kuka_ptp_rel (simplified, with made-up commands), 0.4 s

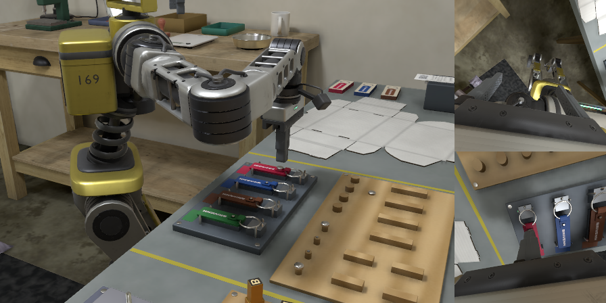R joints 80 81 -75 135 -87 95 -84, 301 -294 57, 0 0 -100, -67 -74 0, 0. L joints 14 130 43 127 -22 100 -124, 180 214 303, 0 0 -100, 0 -100 0, 110. Torso joints 422. Base. Camera -52 -1162 457, 24 89 -39, 96 -26 0

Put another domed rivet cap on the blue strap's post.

R: PTP_REL {A1 4.44, A2 -3.45, A3 -4.58, A4 -15.97, A5 -1.42, A6 0.29, A7 -12.49}
R: GRIP(29.4)
L: PTP_REL {A1 0.03, A2 -0.02, A3 0.01, A4 0.07, A5 0.01, A6 -0.03, A7 0.04}
